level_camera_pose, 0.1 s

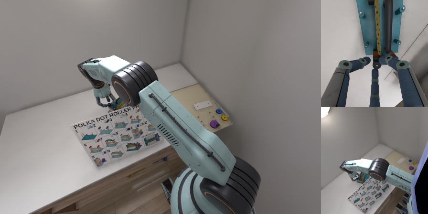R -322 610 472, 0 100 -1, 32 -1 -95, 26, tips 0 -20 147, 18 10 147, -19 13 147. Base. Head -26 54. Camera 732, 0 81 58, 100 0 0
R420652368500600499532499405026t500500500i500500500m500500500 B500500500 E500500

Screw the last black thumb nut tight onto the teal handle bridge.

R417652366500600500532500405025t500499501i499500500m501496499
